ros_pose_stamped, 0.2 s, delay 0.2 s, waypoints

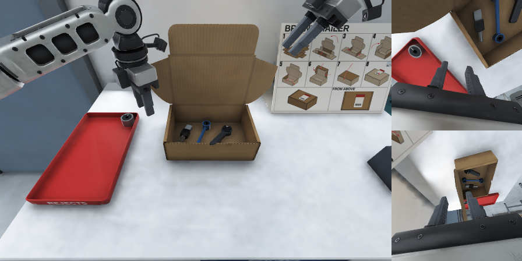R 581 -241 1060, 0 50 -87, -100 0 0, 38. L 489 135 940, 0 -1 -100, -77 -64 0, 37. Base. Head 0 45. Camera 121 0 1221, 70 0 -71, 0 -100 0
right_pose: {position: {x: 0.5813, y: -0.2413, z: 1.0601}, orientation: {x: -0.682, y: 0.684, z: 0.182, w: 0.184}}
right_gripper: {position: 0.0383}
left_pose: {position: {x: 0.4890, y: 0.1346, z: 0.9401}, orientation: {x: 0.906, y: -0.422, z: 0.003, w: 0.002}}
left_gripper: {position: 0.0370}
base: {forward: 0.0000, left: 0.0000, turn_left: 0.000}
head: {pan: 0.002, tilt: 0.789}

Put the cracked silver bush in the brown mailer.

right_pose: {position: {x: 0.5814, y: -0.2415, z: 1.0600}, orientation: {x: -0.682, y: 0.684, z: 0.182, w: 0.184}}
left_pose: {position: {x: 0.5228, y: 0.1874, z: 0.9301}, orientation: {x: 0.780, y: -0.626, z: 0.000, w: 0.000}}
base: {forward: -0.0001, left: 0.0000, turn_left: 0.000}
